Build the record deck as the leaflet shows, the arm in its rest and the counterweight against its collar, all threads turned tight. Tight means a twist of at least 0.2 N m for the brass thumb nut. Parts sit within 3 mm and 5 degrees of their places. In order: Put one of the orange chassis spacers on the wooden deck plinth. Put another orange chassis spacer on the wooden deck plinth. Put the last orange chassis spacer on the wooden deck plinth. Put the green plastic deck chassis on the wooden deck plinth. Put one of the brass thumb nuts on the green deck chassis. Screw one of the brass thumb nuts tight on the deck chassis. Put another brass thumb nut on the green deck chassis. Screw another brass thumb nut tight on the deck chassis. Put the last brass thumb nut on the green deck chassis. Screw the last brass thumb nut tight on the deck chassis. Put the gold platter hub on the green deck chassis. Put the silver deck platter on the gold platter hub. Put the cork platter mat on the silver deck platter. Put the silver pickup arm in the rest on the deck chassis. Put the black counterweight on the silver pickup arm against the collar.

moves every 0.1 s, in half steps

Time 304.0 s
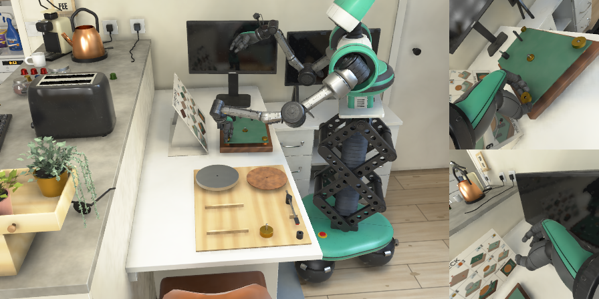C529 R508663803432564465454499589020t514523624i515571626m507544574r490540566l478539559e605699805 L497740707500600501472501404023t516471624i524433625m506433625r490457556l478458551e564688656

L500498500t500506500i500494500m500494500r500501501l500501501
Lt500510500i500493500m500493500r500501502l500500503
Li500494500r500502506l500501504
Lr500501504l501502506
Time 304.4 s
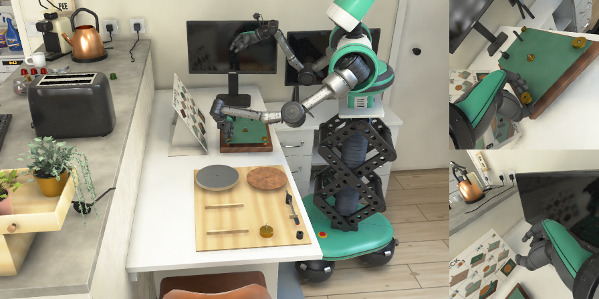C529 R508663803432564465454499589020t514523624i515571626m507544574r490540566l478539559e605699805 L497740707500600501472501404038t516480624i524426625m506426625r490458558l478458553e564688656

Lr500502507
Lr500501505l501501502
Lr500501504l500500502
L501498502r500500502
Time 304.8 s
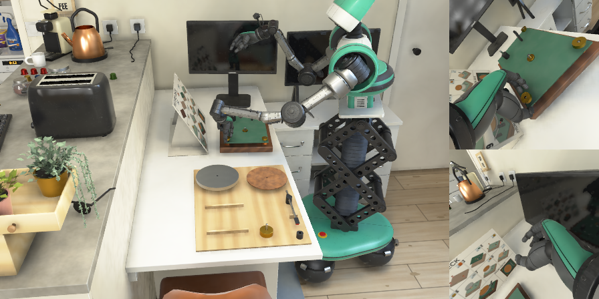C529 R508663803432564465454499589020t514523624i515571626m507544574r490540566l478539559e605699805 L497739707500600501473501404041t515481624i524425625m506425625r490460565l478460558e564688656

hold
L501498502
Ll501501501
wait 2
L505498511
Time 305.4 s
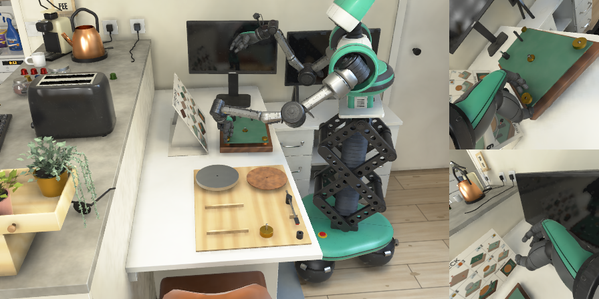C529 R508663803432564465454499589020t514523624i515571626m507544574r490540566l478539559e605699805 L497739707500600501473501404041t515482624i524425625m506425625r490460566l479461560e564688656

L505496520
L499498524
L490498522
L492498529t499498500
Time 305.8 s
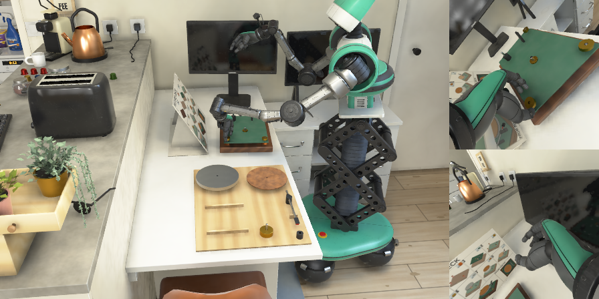C529 R508663803432564465454499589020t514523624i515571626m507544574r490540566l478539559e605699805 L497739711500600501473501404046t516486624i524425625m506425625r490460566l479461560e563687659

L499500533t498495500
L512500535t498491500
L522500529t501487500m500499501
L528500515t506485500
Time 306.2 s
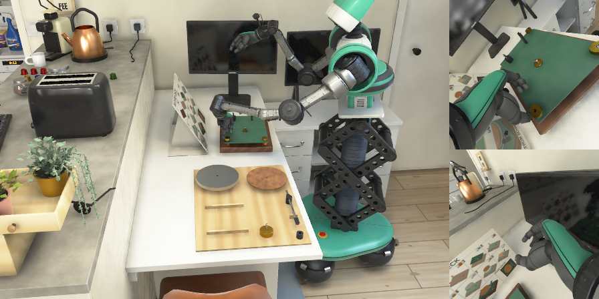C529 R508663803432565465454499589020t514523624i515571626m507544574r490540566l478539559e605699805 L497739717499600501472500404050t507490624i524425625m506425625r490460566l479461560e563688662

L528500499t510488500
L523500484t512493500
L513500471t509499500
L498502466t505502500
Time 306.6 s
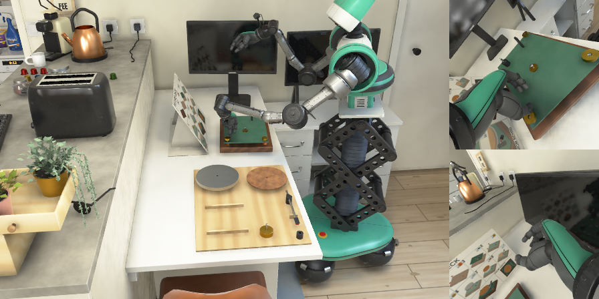C529 R508663803432564465454499589020t514523624i515571626m507544574r490540566l478539559e605699805 L502739716499600501472500404033t516473624i524425625m506424626r490460566l479461560e566691657

L489502467t502507501
L480502475t499512502
L474502485t495515502
L474502500t492516502
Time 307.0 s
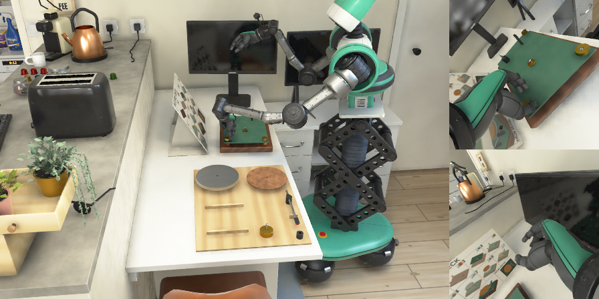C529 R508663803432564465454499589020t514523624i515571626m507544574r490540566l478539559e605699805 L500739711500600501473501404033t526472623i524425625m506424626r490460566l479461560e565689657

L478500514t491512501
L489500528500502500500t491505500
L502500534t493500500
L513498532t494495500
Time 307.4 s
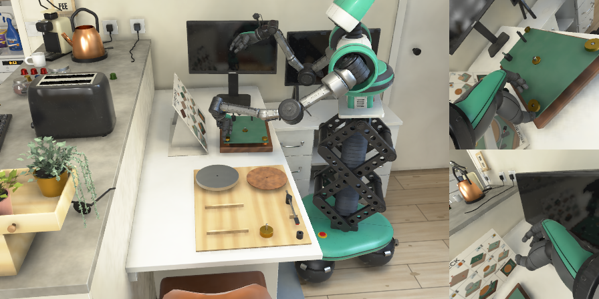C529 R508663803432565465454499589020t514523624i515571626m507544574r490540566l478539559e605699805 L496739715500600501472501404053t513493624i524425625m506424626r490460566l479461560e562687662

L520498525t499491500
L525498513t504487500
L527498502t509485500
L524500485t513487501
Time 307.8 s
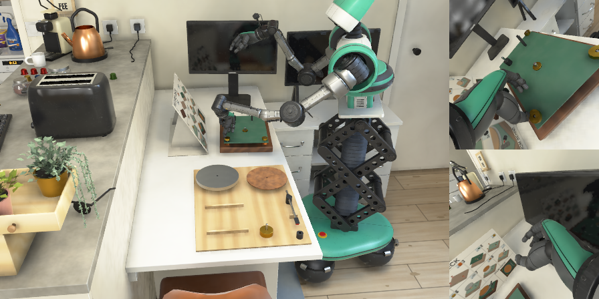C529 R508663803432565465454499589020t514523624i515571626m507544574r490540566l478539559e605699805 L499739718499600501472501404047t502487623i524425625m506424626r490460566l479461560e564689660

L517502471t515492501
L506502464t515499501
L491502463t512507502
L481504469t508512502
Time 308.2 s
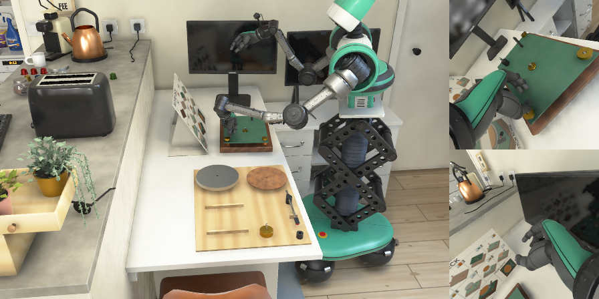C529 R508663803432564465454499589020t514523624i515571626m507544574r490540566l478539559e605699805 L501738713499600501471501404026t519465621i524425625m506424626r490460566l479461560e566690657

L475506478t504518503
L474506495t497521503
L480504513t492518502
L489502528t491511501
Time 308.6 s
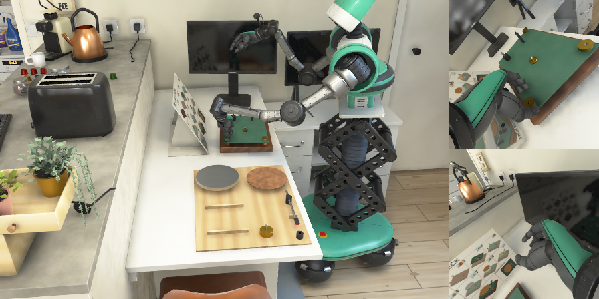C529 R508663802432565465454499589020t514523624i515571626m507544574r490540566l478539559e605699805 L497739711500600501472501404047t524487624i524425625m506424626r490460566l479461560e563687660

L499500533t493504500
L512498530t493497500
L520498525t493489500
L525498518t495483500
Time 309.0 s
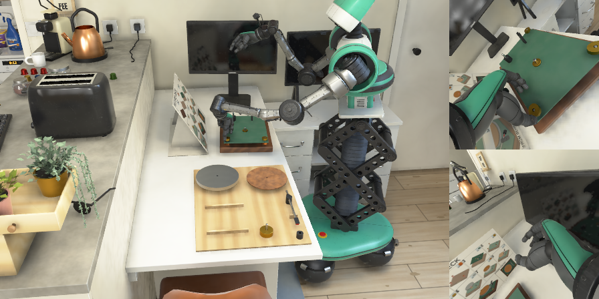C529 R508663802432565465454499589020t514523624i515571626m507544574r490540566l478539559e605699805 L497739716500600500472500404061t514501624i524425625m506424626r490460566l479461560e563688662

L527498509t501478500
L526498496t508475501
L520498483t515472501
L511500477t519470500
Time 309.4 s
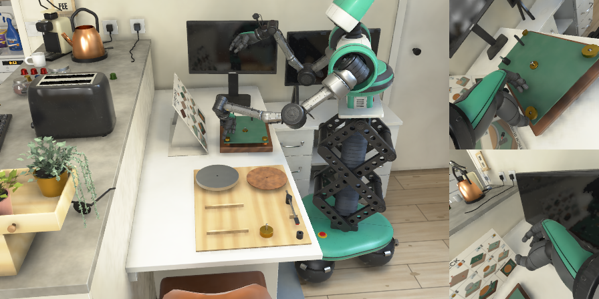C529 R507663803432565465454499589020t514523624i515571626m507544574r490540566l478539559e605699805 L500739715499600501471500404057t498496622i524425625m506424626r490460566l479461560e565690658

L503502475t521471499
L494510478t522476498
L485512488t521481497
L486512504t519486497
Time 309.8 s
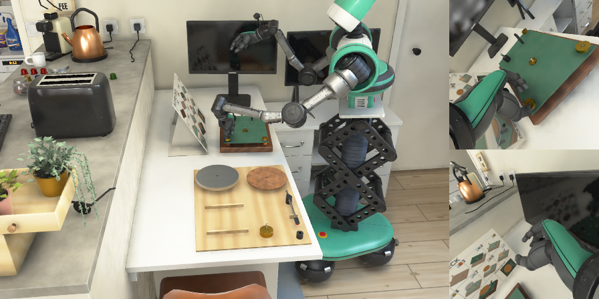C529 R508663803432564465454499589020t514523624i515571626m507544574r490540566l478539559e605699805 L498738710498600501472500404036t510475623i524425625m506424626r490460566l479461560e564688658

L490512518t516490498
L499512529t512492498
L508512535t508491498
L519514538t505489498
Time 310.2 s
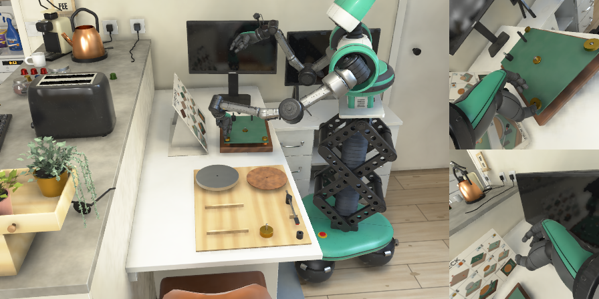C529 R508663802432565465454499589020t514523624i515571626m507544574r490540566l478539559e605699805 L495737713499600500472499404044t523484624i524425625m506424626r490460566l479461560e562686662

L527514533t503485498
L531514521t503479498
L531514509t503473497
L528512497t506468496
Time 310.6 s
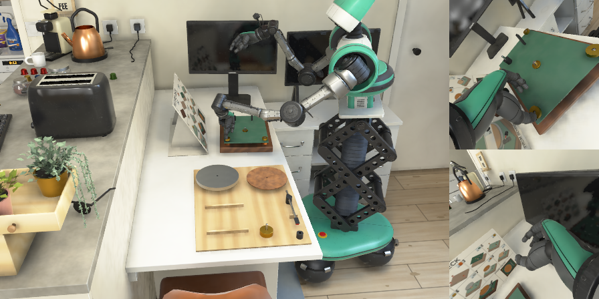C529 R508663802432565465454499589020t514523624i515571626m507544574r490540566l478539559e605699805 L499738716498600499472498404056t514495625i524425625m506424626r490460566l479461560e564689660

L522512486t509466495
L511512479t511464495
L501514478t511466494
L492514484t512470494
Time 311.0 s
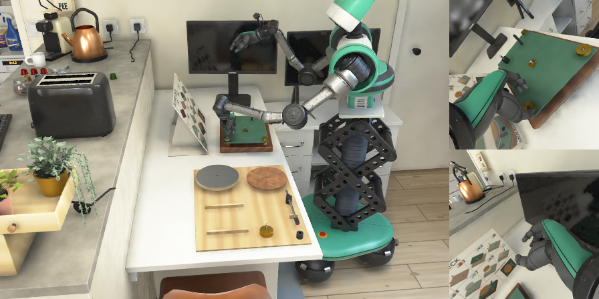C529 R508663803432564465454499589020t514523624i515571626m507544574r490540566l478539559e605699805 L500738712498600499472499404044t513483624i524425625m506424626r490460566l479461560e565690657

L487514494
L487514510
L490514522t506484495
L498514534t502486496
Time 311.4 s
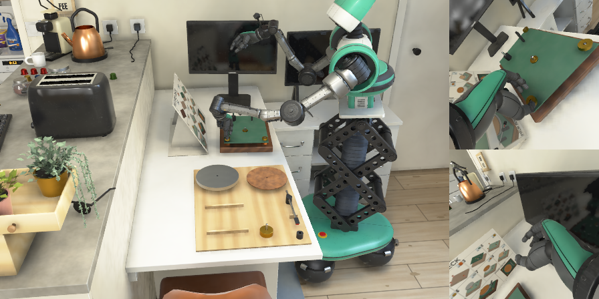C529 R508662802432564465454499589020t514523624i515571626m507544574r490540566l478539559e605699805 L496738710499600499472499404035t524474623i524425625m506424626r490460566l479461560e563687660

L505514542t499487497
L515514543t497485497
L523514537t494480496
L527514525t493474496
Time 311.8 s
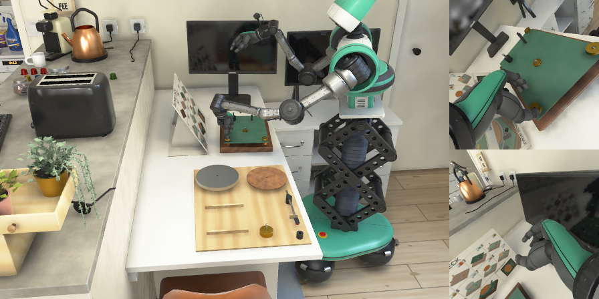C529 R508662802432564465454499589020t514523624i515571626m507544574r490540566l478539559e605699805 L497738715499600498472498404053t523492625i524425625m506424626r490460566l479461560e563687662

L527514514t495468495
L524512501t495464494
L518512491t498462493
L508512483t502462493
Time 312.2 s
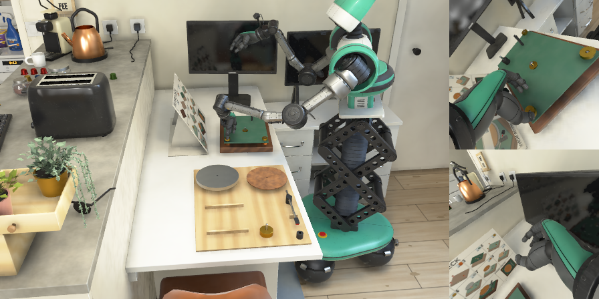C529 R508663802432565465454499589020t514523624i515571626m507544574r490540566l478539559e605699805 L501738713498600499473498404050t511489624i524425625m506424626r490460566l479461560e566690658

L498512482
L491512489t506471494
L485512495t506476494
L487514494t506481495
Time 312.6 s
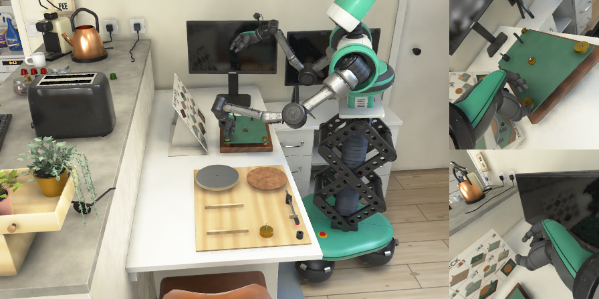C529 R508662803432564465454499589020t514523624i515571626m507544574r490540566l478539559e605699805 L498738709499600500473499404033t514472623i524425625m506424626r490460566l479461560e565689657

L491514489t503485496
L497514492t501490498
Lt500496500
Lt499501501
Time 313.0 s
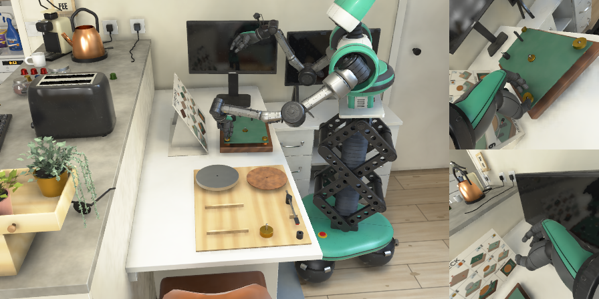C529 R508663803432564465454499589020t514523624i515571626m507544574r490540566l478539559e605699805 L497738707499600500472500404025t517464621i524425625m506424626r490460566l479461560e564688657

Lt499505502
Lt498508502
Lt498510503
Lt498513503
